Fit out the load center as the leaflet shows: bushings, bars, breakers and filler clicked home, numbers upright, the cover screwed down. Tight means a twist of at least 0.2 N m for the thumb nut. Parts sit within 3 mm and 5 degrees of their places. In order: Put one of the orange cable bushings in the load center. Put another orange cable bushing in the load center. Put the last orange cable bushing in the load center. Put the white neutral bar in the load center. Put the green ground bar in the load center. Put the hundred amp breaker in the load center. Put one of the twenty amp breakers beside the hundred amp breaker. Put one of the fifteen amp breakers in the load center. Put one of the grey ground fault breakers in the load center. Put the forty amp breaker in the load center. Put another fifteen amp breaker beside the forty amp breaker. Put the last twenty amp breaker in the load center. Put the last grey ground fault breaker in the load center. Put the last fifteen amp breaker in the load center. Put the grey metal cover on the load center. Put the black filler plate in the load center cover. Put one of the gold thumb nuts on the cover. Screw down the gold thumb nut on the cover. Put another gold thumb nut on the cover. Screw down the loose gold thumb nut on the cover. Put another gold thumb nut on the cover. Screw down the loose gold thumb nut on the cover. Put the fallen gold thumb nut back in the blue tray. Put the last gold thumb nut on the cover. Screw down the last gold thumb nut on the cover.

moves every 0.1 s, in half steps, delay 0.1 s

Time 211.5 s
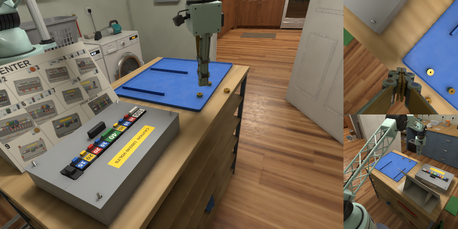C534 R523573413502600501489499599000e422444457

R566526581500474500530
R568526582498472499500
R568528582498472499500
R566532581500472500500
R560534574501474498500
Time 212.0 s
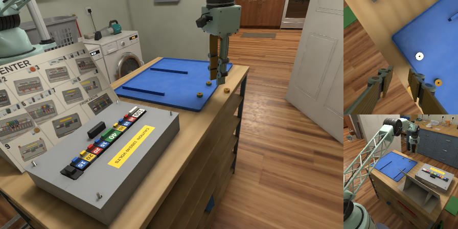C534 R540579433500600500467500594042e433459468

R553538562501480498500
R544540552501484498500
R530542534
R517542521502496496500
R507534508
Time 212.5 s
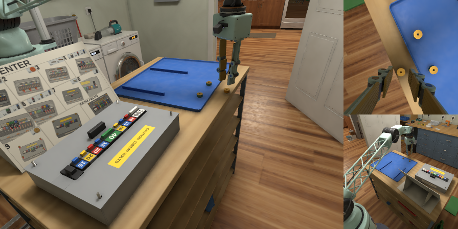C534 R552588448498600500451499587042e442478477

R502524501
R501510498
hold
hold
hold
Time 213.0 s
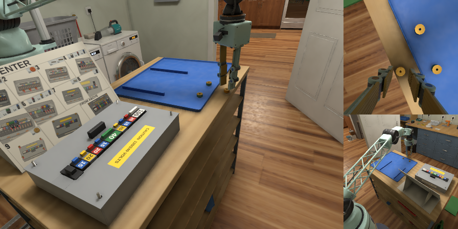C534 R553593449500600500451500587042e442480477

R500510500498500499500
R500518500
R502526501
R503526499
R500520500
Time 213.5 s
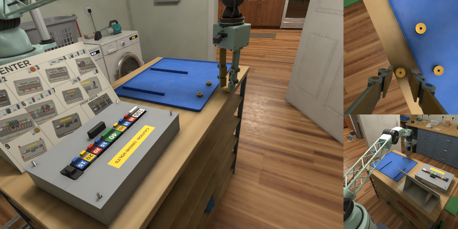C534 R553597449500600500451500587042e442481477

R500514500
R500506500
R500504500
R500502500500500500460
R500500500500500500460
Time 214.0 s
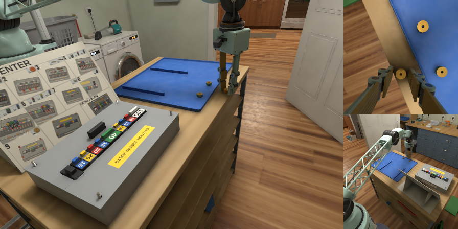C534 R553600449500600500451500587042e443483477

R500500500500500500460
R500500500500500500461
hold
R500500500
hold
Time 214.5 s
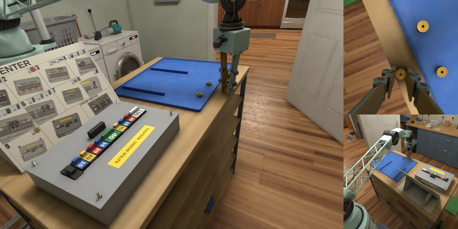C534 R553600449500600500451500587026e443483477

hold
hold
R500482500
R498462499
R493430492500496500500
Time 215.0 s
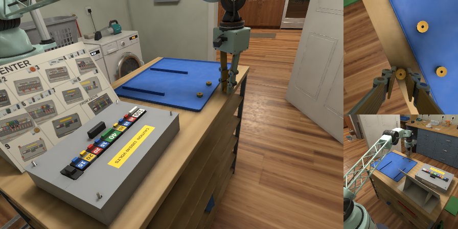C534 R553598449501600500451501587026e443482477

R485410480499494502500
R470402460501490503500
R459412441501486503500
R446434422501480503500
R438454411501476503500
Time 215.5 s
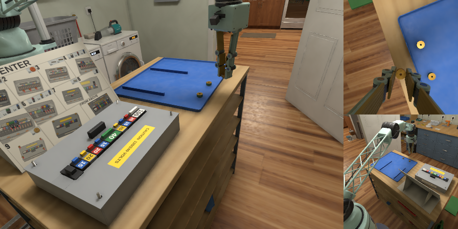C534 R546577440501600499444501583026e437465474

R434474405501472503500
R432484404501470503500
R430488404499470502500
R432490404499470502500
R432490404499470502500
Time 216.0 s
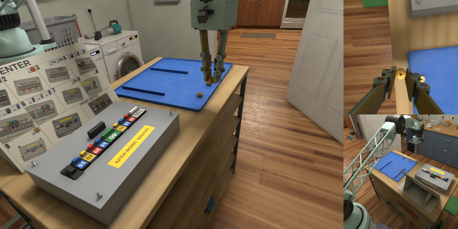C534 R529571416501600500424501565026e426450460

R431492402499470502500
R431490402499470502500
R432488404497468501500
R432490404497468501500
R433492403499470502500
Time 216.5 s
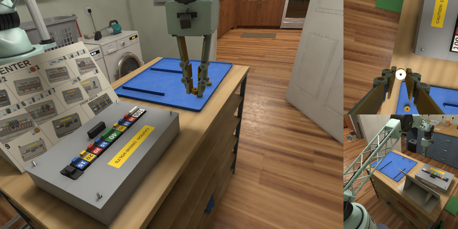C534 R512569391501600500409501541026e416442446

R433488403499470502500
R433492403499470502500
R430492404497470501500
R430492404497470501500
R432492404499470502500
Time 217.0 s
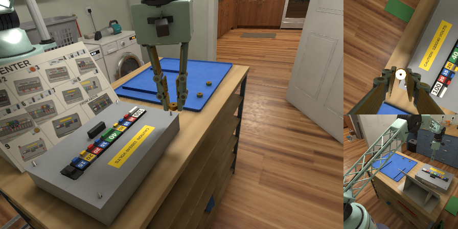C534 R494567366501600500401501515026e405439432

R432490404499470502500
R433492403499470502500
R431490402497470501500
R433492403497472501500
R432492404498474499500
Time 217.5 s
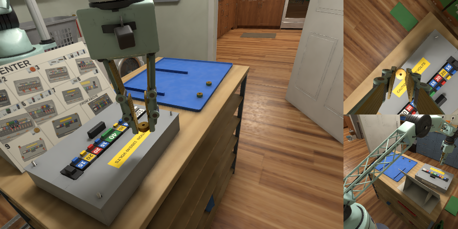C534 R476564342501600501401501487026e395441418

R435494403498478499500
R433498407499482502500
R440506415497488501500
R450518428497492501500
R464526446497496501500
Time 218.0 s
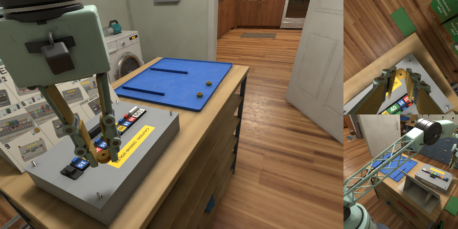C534 R460564318501600501404501471026e386447405

R477536465497498501500
R490536484
R497524496
R502512501
hold
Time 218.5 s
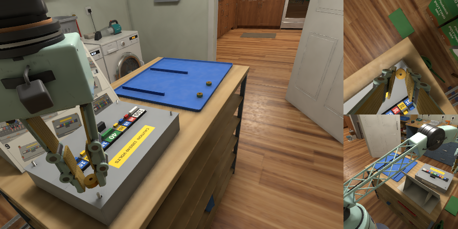C534 R455571312500600500405501470026e383453399

hold
hold
R499508502
R499514502
R499524502
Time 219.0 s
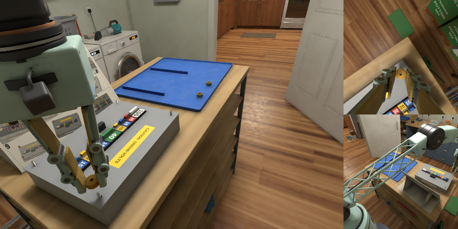C534 R455572312500600500405500470026e383453400

R499528502
R499526502
R500520500
R500514500
R500516500
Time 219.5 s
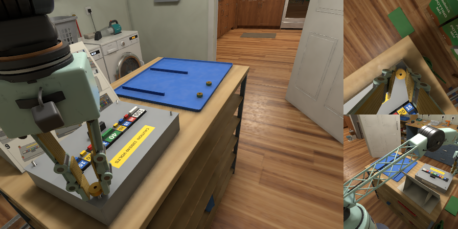C534 R455578313500600500405500470026e384455399

R500520500
R502526501
hold
R501524498
hold
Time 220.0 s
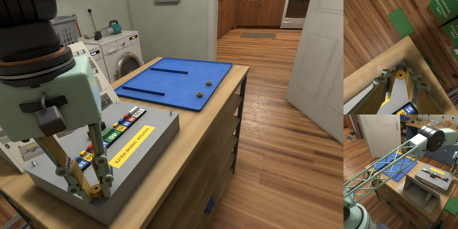C534 R455581312500600500405500470026e384456399

hold
hold
R500502500502506501500
R500502500502534501500
R500502500500566500500
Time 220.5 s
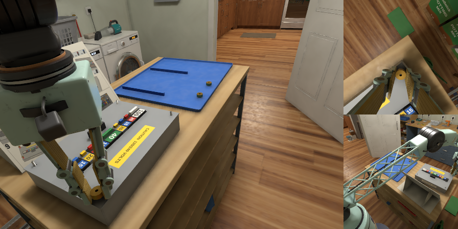C534 R455581312500600500404500473025e384457398

R502502501500584500500
R502502501500588500500
R500502500502588501500
R500502500500586500500
R500502500500586500500
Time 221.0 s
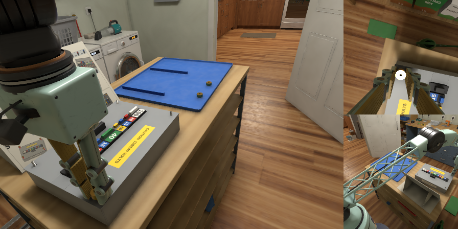C534 R455581312501600500411500546025e384457398

R500502500500586500500
R500502500502586501500
R500502500502586501500
R500502500502586501500
R499504502500586500500
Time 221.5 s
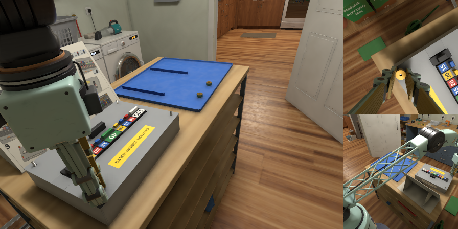C534 R455581312501600501469500595025e384457398

R499504502500586500500
R499504502502586501500
R499504502504586502500
R499504502504588502500
R499504502501588503500
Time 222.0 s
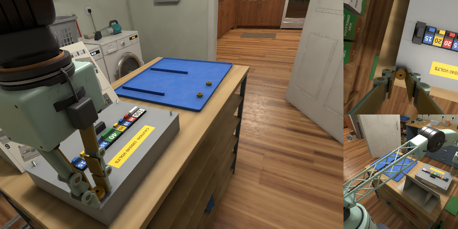C534 R456581312501600500545499589025e384457398

R499504502501586503500
R499504502502586501500
R499504502503586499500
R499504502503586499500
R499504502502586501500
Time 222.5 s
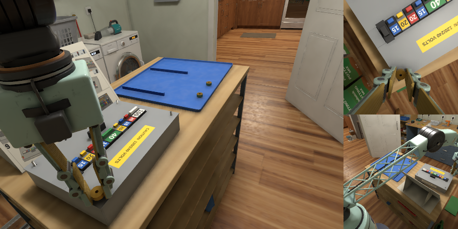C534 R455581312501600500595499532025e384457398

R501504503502588501500
R501504503502588501500
R501504503502586501500
R501504503502586501500
R501504503503586499500
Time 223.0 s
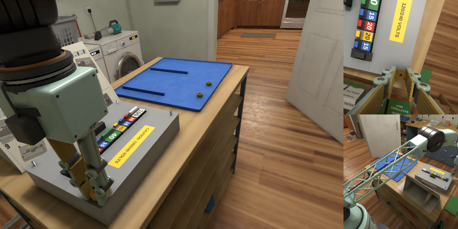C534 R455581312500600499590499456025e384457398

R501504503503586499500
R501504503503586499500
R501504503502586501500
R501504503500586500500
R501504503501588498500
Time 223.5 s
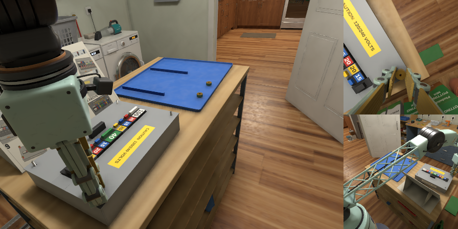C534 R455581312500600500533500406025e385458398

R501504503501588498500
R502504501503586499500
R502504501502586501500
R502504501500586500500
R502504501501564498500
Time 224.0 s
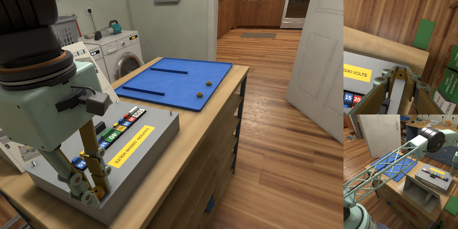C534 R455581312500600500457500410025e385458398

R502504501501532498500
hold
hold
R500500500500500500500
hold
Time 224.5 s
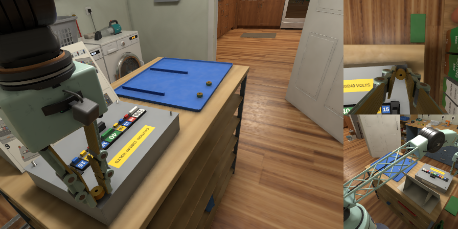C534 R455581312501600500438501422025e384458398

hold
hold
hold
R500500500500500500510
hold
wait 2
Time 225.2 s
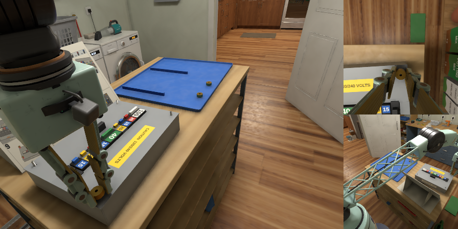C534 R455581312500600501437501422027e384458398

hold
hold
R500502500500484500500
R500502500500454500500
R502504501498432499500
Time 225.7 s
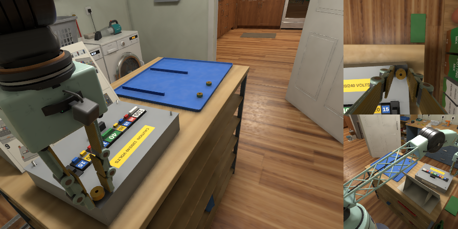C534 R455581312500600501440501420035e384458398

R502504501498422499500
R500502500500418500500
R500500500500414500500
R500500500500414500500
R500498500500414500500
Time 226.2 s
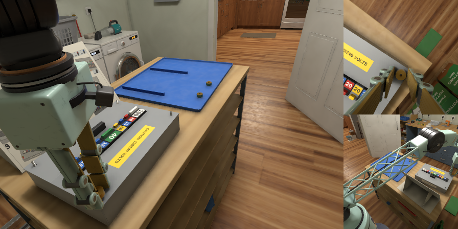C534 R455582312500600500505500400035e385458398

R500500500500414500500
R500502500500414500500
R500500500501414498500
R500500500501414498500
R498500499498414499500
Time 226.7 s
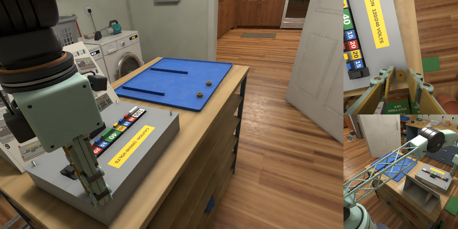C534 R455582312500600501573500432035e385458398

R500500500498414499500
R502500501500414500500
R500500500500414500500
R500500500500414500500
R500500500498416499500
